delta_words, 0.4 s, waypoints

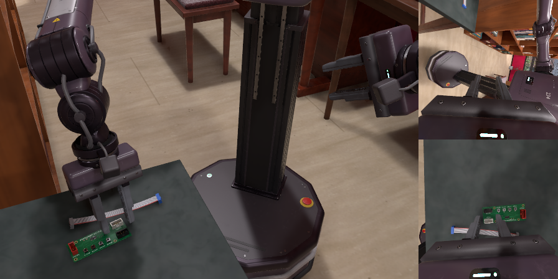R -153 563 482, 14 97 -21, -84 0 -54, 34. L 194 342 567, -53 54 65, -28 -84 46, 34. Camera 584, 0 63 78, 100 -1 0

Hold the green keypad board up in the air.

R down 2 tipaway 0 close 34 L up 1 away 1
